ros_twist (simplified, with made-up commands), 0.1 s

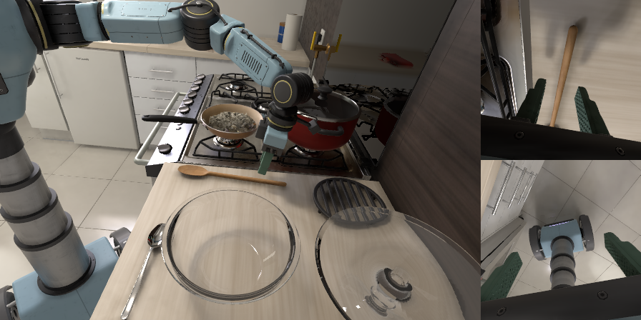R 376 -76 1120, 0 0 -100, 0 -100 0, 110. L 487 496 972, -13 -11 -99, 61 -79 1, 40. Camera 832 62 1383, -57 57 -59, 67 74 7

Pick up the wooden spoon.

right_twist: {linear: {x: 0.000, y: 0.000, z: 0.000}, angular: {x: 0.00, y: 0.00, z: 0.00}}
right_gripper: {position: 0.110}
left_twist: {linear: {x: 0.024, y: 0.004, z: -0.086}, angular: {x: 0.00, y: -0.02, z: 0.14}}
left_gripper: {position: 0.040}
